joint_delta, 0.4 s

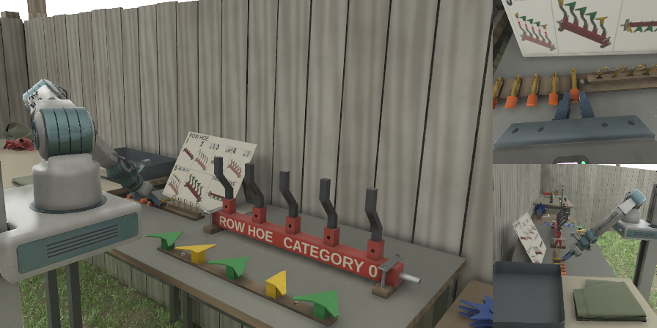R joints -74 79 -41 90 24 -4 46, 595 372 35, 71 0 -71, 0 -100 0, 16. Torso joints 609. Base. Camera -414 -930 552, 75 63 -22, 65 -76 2

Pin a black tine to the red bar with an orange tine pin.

R540378521606440458453484 B500500500
